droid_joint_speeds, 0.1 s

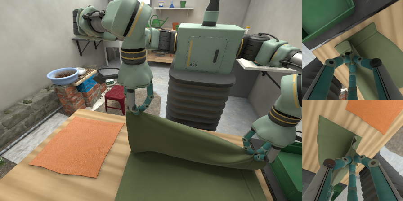R joints 110 41 -95 101 -113 117 19, 489 -210 1097, -1 1 -100, -100 -2 1, 5, tips 0 -10 145, 9 5 147, -9 4 146. L joints 85 40 -83 111 -131 117 34, 463 177 964, 0 1 -100, 100 3 0, 6, tips 0 10 145, 9 -6 145, -11 -7 145. Torso joints 378. Base. Camera 805 -93 1358, -80 -19 -57, -23 97 1

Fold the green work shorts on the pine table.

[0.00, -0.01, -0.01, -0.02, 0.00, 0.00, -0.01, 0.73, 0.000, 0.000, 0.000, 0.000, 0.000, 0.000, 0.000, 0.000, 0.000, 0.00, -0.01, 0.00, -0.02, 0.00, 0.00, -0.01, 0.77, 0.000, 0.000, 0.000, 0.000, 0.000, 0.000, 0.000, 0.000, 0.000, 0.000, 0.000, 0.000, 0.00]
